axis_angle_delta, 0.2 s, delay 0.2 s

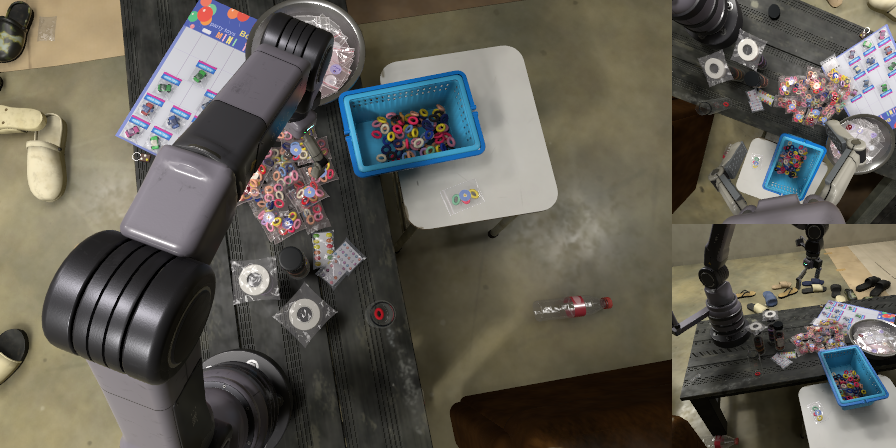R 388 122 351, -18 3 -98, 16 99 0, 92. Camera 240 -67 969, 16 12 -98, 58 -82 -1

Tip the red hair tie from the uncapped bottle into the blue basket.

position: -0.6 -9.2 -2.3; rotation: 0.19 0.74 -0.65 18.4
